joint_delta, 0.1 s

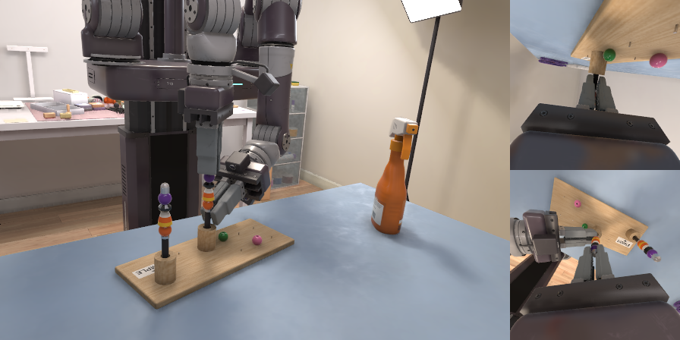R joints -4 30 25 94 1 31 138, 457 -157 154, -1 1 -100, 72 -70 -1, 11. L joints -27 52 49 74 -37 -62 4, 452 -145 67, 42 -81 -40, 88 47 -1, 9. Torso joints 788. Base. Camera 971 -428 330, -78 55 -30, 56 83 6

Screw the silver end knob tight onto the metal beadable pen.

R500501500498498504717497 L500500501500501498498491 B500500500
